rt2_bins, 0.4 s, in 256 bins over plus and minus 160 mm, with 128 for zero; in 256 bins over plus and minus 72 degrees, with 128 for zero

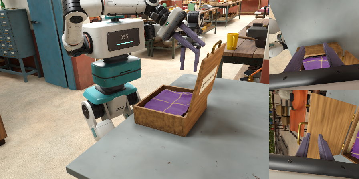R 590 48 336, 73 29 -61, -57 -21 -79, 27. L 388 230 164, 7 -19 -98, 94 34 0, 61. Base. Camera 1154 -669 538, -75 53 -38, 60 80 -6

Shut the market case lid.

0 151 146 153 129 122 127 202 128 128 128 128 128 128 134 128 128 128
